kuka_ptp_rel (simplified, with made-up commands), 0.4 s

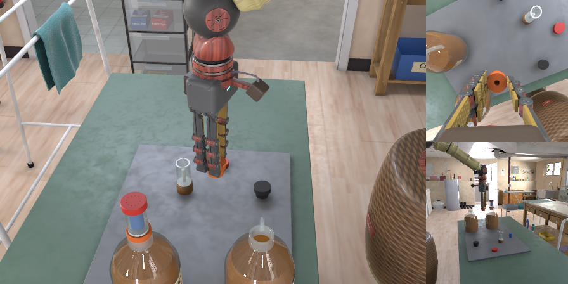R joints -15 7 21 91 -1 60 40, 570 147 269, 1 -1 -100, -41 -91 1, 37. Torso joints 244. Camera 524 785 799, 6 -79 -61, -100 -6 -2

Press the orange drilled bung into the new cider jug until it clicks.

PTP_REL {A1 -9.09, A2 -2.79, A3 -0.34, A4 1.80, A5 0.01, A6 1.37, A7 9.08}
GRIP(34.5)
